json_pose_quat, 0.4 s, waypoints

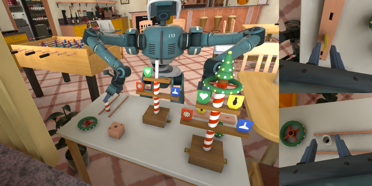R 437 -294 94, -2 -58 -81, -100 4 0, 44. L 415 246 89, -1 -5 -100, 98 -20 0, 24. Base. Camera 1142 64 550, -85 -19 -49, -19 98 -5
{"right": {"position": [0.437, -0.294, 0.094], "rotation": [0.221, 0.658, -0.688, 0.212], "gripper": 0.044}, "left": {"position": [0.415, 0.246, 0.089], "rotation": [0.018, 0.775, 0.631, -0.020], "gripper": 0.024}, "base": [0.000, 0.000, 0.000]}

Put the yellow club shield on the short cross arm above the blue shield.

{"left": {"position": [0.415, 0.244, 0.060]}}
